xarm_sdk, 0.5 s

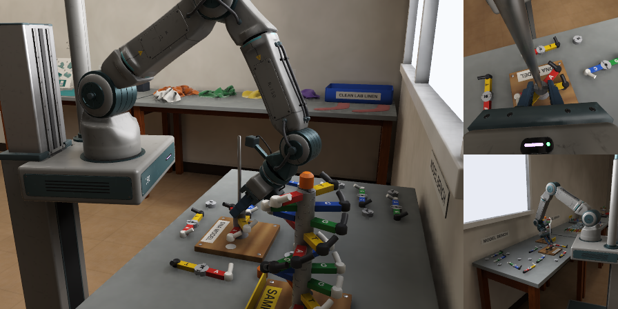R 404 -111 861, -59 26 -76, 41 91 0, 29. Base. Camera 489 -999 1253, -11 95 -28, 99 11 -1
arm.set_servo_cartesian([403.8, -111.2, 860.5, -179.8, -40.2, 156.0])
arm.set_gripper_position(221)
base.move(0.0, 0.0, 0.0)

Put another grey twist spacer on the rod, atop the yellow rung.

arm.set_servo_cartesian([403.8, -111.3, 860.4, -179.8, -40.1, 155.7])
arm.set_gripper_position(352)
